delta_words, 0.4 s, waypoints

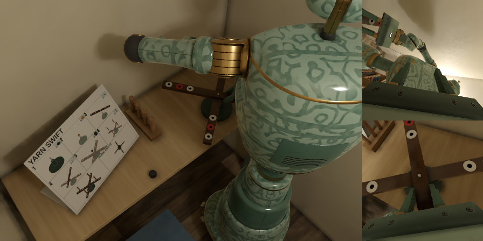R 212 1158 1004, -55 81 19, 24 -6 97, 36. L 125 919 1010, 96 -4 -27, 4 -96 26, 62. Base. Camera 1261, 0 80 60, 100 0 0

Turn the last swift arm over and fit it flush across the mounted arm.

R right 1 down 7 tipnear 3 close 10 L right 0 tipaway 0 B500500500
